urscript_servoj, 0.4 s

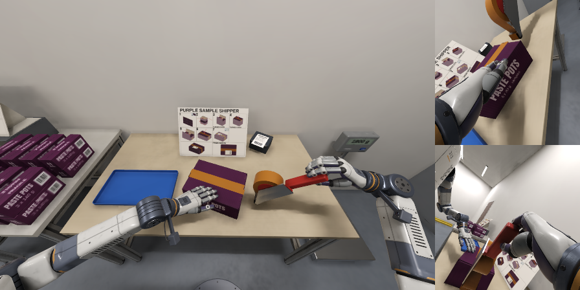R joints -3 37 25 99 135 -88 -67, 402 -305 293, 16 86 -48, 17 45 88, 19, tips 15 30 125, 20 64 124, 3 64 124, -13 61 122, -28 63 109. L joints 15 49 -52 126 33 -46 10, 387 83 72, 11 -14 -98, -60 78 -18, 30, tips 55 -104 74, 27 -144 97, 4 -154 101, -18 -145 97, -40 -123 85. Torso joints 751. Base. Head 0 43. Camera 131 0 688, 73 0 -68, 0 -100 0
servoj([-0.0547, 0.6445, 0.4297, 1.7297, 2.3589, -1.5362, -1.1654]) # right
rq_move(206) # right
set_thumb([0.015, 0.030, 0.125]) # right
set_index([0.020, 0.064, 0.124]) # right
set_middle([0.003, 0.064, 0.124]) # right
set_ring([-0.013, 0.061, 0.122]) # right
set_little([-0.028, 0.063, 0.109]) # right
servoj([0.2642, 0.8519, -0.9089, 2.2033, 0.5757, -0.8009, 0.1830]) # left
rq_move(175) # left
set_thumb([0.055, -0.104, 0.074]) # left
set_index([0.027, -0.144, 0.097]) # left
set_middle([0.004, -0.154, 0.101]) # left
set_ring([-0.018, -0.145, 0.097]) # left
set_little([-0.040, -0.123, 0.085]) # left
set_torso([0.751])
set_base([0.000, 0.000, 0.0000])
set_head([-0.0003, 0.7489])

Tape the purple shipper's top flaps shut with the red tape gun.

servoj([0.0471, 0.7181, 0.3778, 1.6417, 2.3226, -1.6240, -1.2276]) # right
rq_move(245) # right
set_thumb([0.018, 0.067, 0.108]) # right
set_index([0.020, 0.047, 0.118]) # right
set_middle([0.004, 0.054, 0.120]) # right
servoj([0.3199, 0.8432, -0.9159, 2.2255, 0.6284, -0.9249, 0.1964]) # left
rq_move(211) # left
set_thumb([0.056, -0.104, 0.074]) # left
set_index([0.028, -0.144, 0.097]) # left
set_middle([0.006, -0.127, 0.123]) # left
set_ring([-0.018, -0.144, 0.097]) # left
set_little([-0.040, -0.122, 0.086]) # left
set_base([0.000, 0.000, 0.0001])
set_head([0.0016, 0.7489])
